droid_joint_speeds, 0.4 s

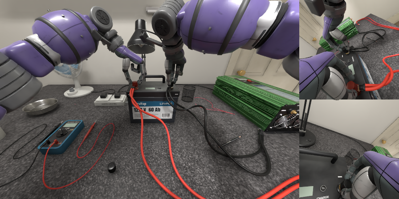R joints 151 20 -97 77 79 -98 85, 616 -93 211, -1 0 -100, 84 -55 -1, 20, tips 16 29 124, 24 64 124, 7 64 125, -10 41 57. L joints 138 21 -76 50 115 -88 -43, 614 63 214, 0 1 -100, -17 98 1, 20, tips 15 -28 125, 24 -63 125, 6 -63 125, -10 -42 56. Torso joints 341. Base. Head 0 29. Camera 202 1 348, 88 0 -48, 0 -100 0

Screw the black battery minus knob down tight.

[-0.23, 0.49, 0.38, 0.19, 0.35, 0.82, -2.01, 0.81, 0.000, 0.000, 0.000, 0.000, 0.000, 0.000, 0.000, 0.003, 0.000, 0.000, 0.000, 0.000, 0.35, 0.36, -0.53, 1.10, -0.83, 0.60, 2.60, 0.76, 0.000, 0.004, -0.001, 0.000, -0.003, 0.000, 0.000, -0.003, 0.000, 0.000, 0.002, 0.007, -0.004, 0.000, 0.000, 0.000, 0.00, 0.00]
